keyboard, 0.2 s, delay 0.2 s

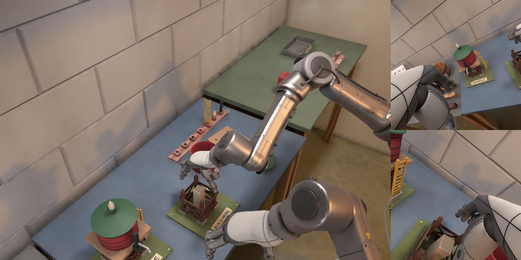R 4 824 713, 0 100 -1, -81 0 59, 104, tips 9 -10 133, 25 113 135, 6 113 135, -11 113 131. L 93 639 369, 0 100 0, 97 0 -24, 104, tips 9 10 133, 25 -112 135, 6 -113 135, -11 -113 131. Base. Camera 969, 0 64 77, 100 1 0

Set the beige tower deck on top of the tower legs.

R> d16 f5 w45 e3 x23 index 0 -7 0 middle 0 -7 0 ring 0 -8 0
